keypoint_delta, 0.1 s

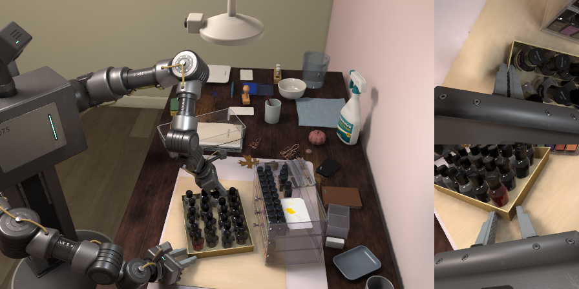R -96 1029 784, 63 44 64, 71 0 -70, 35. L 15 1025 1049, 52 85 8, 15 0 -99, 2. Camera 1049, 0 61 79, 100 1 0

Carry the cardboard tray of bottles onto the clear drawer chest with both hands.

R501501502503500497497501503 L498500495499501505501501496
